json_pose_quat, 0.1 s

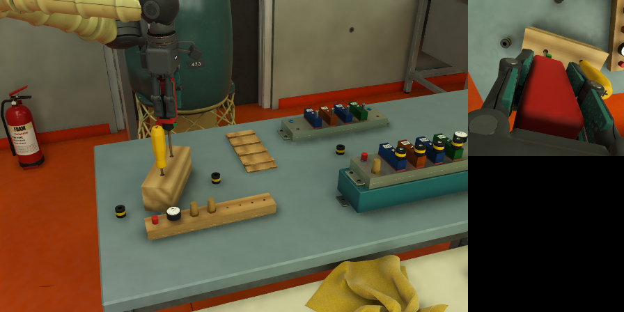R 678 -177 213, 0 -1 -100, 89 -45 1, 42. Base. Camera 1681 -320 677, -82 25 -52, 30 95 -2
{"arm": {"position": [0.678, -0.177, 0.213], "rotation": [0.005, 0.851, 0.525, -0.003], "gripper": 0.042}, "base": [0.000, 0.000, 0.000]}

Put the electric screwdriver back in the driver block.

{"arm": {"position": [0.678, -0.177, 0.214], "gripper": 0.032}}
